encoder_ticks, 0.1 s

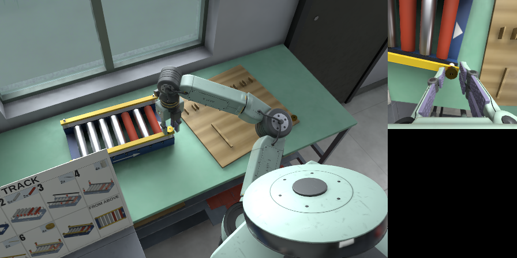R joints 67 108 -70 101 -68 105 47, 674 -101 104, 0 1 -100, -11 -99 -1, 31. Torso joints 605. Base. Camera 132 344 1083, 40 -42 -81, -67 -74 5
2808,3274,1249,3195,1277,3242,2579,31,605,0,0,2048

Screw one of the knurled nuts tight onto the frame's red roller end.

2806,3269,1254,3198,1270,3245,2241,31,605,0,0,2048
